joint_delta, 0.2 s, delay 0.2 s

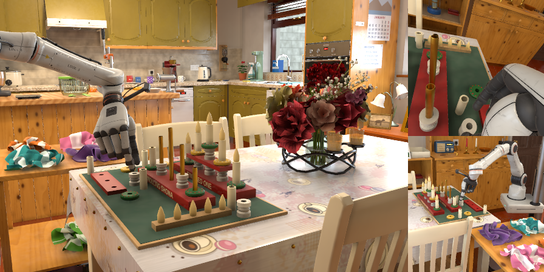R joints -45 32 79 -71 112 115, 578 291 852, 28 -3 -96, -10 -99 1, 28, tips 22 32 176, 21 101 178, 9 62 105, -14 57 94, -30 55 85. Torso joints 333. Camera 695 -863 1136, 8 98 -18, 100 -9 -1

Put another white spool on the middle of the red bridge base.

R500501504505493504500t500500500i500499500m500500500r500500500l500500500
